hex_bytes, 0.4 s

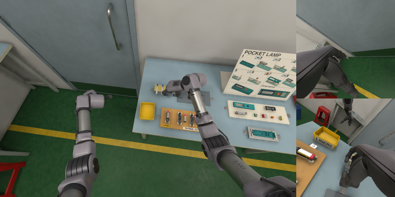R 144 763 372, 0 100 -1, -97 0 25, 14, tips 15 26 108, 23 68 109, 5 43 74, -11 40 66, -27 37 59. L -356 811 357, -20 98 -3, 60 10 -79, 96, tips 15 12 123, 26 -105 124, 5 -106 125, -16 -106 122, -40 -102 103. Base. Camera 1644, 0 91 42, 100 0 0

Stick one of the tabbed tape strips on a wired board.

67FB9081D80B80C875E6C8008428007F97D68048008018108008008007FD7FF80E800800800800800800000800800800800800800800800800800800800800800800800800800
